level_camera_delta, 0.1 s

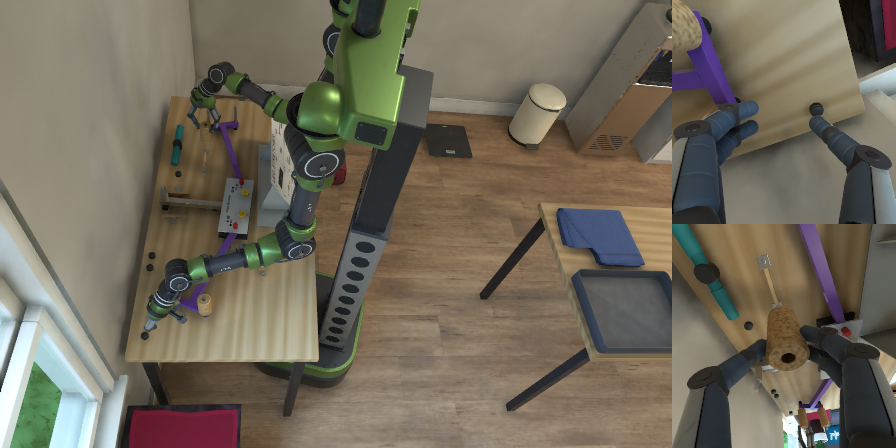R -281 1442 1420, 3 98 -22, 99 -5 -11, 31, tips 0 -23 144, 12 24 147, -12 26 147. L -315 1553 694, -12 98 14, -54 5 -84, 53, tips 0 36 145, 12 -34 146, -12 -35 146. Base. Camera 2446, 12 81 58, 99 -15 0

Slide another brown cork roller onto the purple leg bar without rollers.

R484484581500514500485t500532484i500472488m500473489 L500500500500500500501t500501500i500500500m500500500 B500500500
